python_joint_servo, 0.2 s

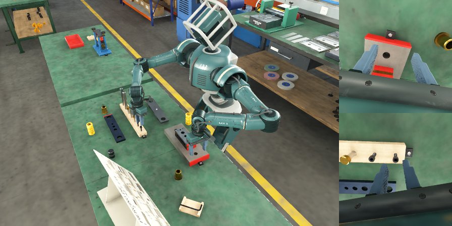R joints 83 14 -86 80 -97 91 -129, 495 -17 92, 0 0 -100, -26 97 0, 29. L joints 72 85 -78 127 85 -87 -48, 330 351 100, 0 0 -100, 100 0 0, 66. Torso joints 381. Base. Camera 860 1150 1067, -34 -72 -61, -89 46 -4
right.servo_j([1.445, 0.239, -1.505, 1.389, -1.693, 1.582, -2.259])
right.gripper.move(0.029)
left.servo_j([1.264, 1.490, -1.357, 2.225, 1.491, -1.510, -0.838])
left.gripper.move(0.066)
torso.move(0.381)
base.move(0.000, 0.000, 0.000)

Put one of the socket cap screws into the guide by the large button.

right.servo_j([1.426, 0.238, -1.517, 1.385, -1.708, 1.561, -2.258])
